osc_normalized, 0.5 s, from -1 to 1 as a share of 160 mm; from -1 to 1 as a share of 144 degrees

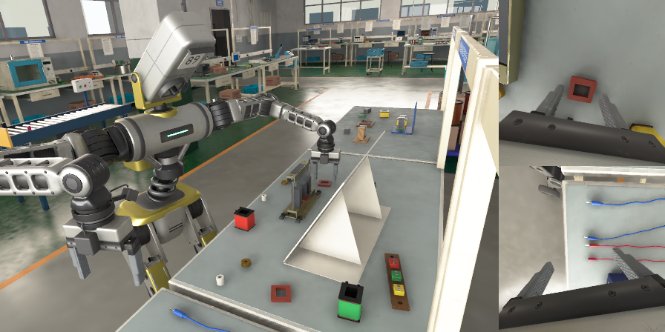R 379 -371 193, 0 0 -100, 87 50 0, 110. L 279 567 32, 0 0 -100, 92 40 0, 66. Base. Camera 953 -552 612, -65 66 -37, 73 68 -6

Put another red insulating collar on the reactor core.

[0.000, 0.000, 0.000, 0.000, 0.000, 0.000, -1.00, 0.001, 0.001, -0.096, 0.000, 0.000, 0.000, -0.21, 0.000, 0.000, 0.000]
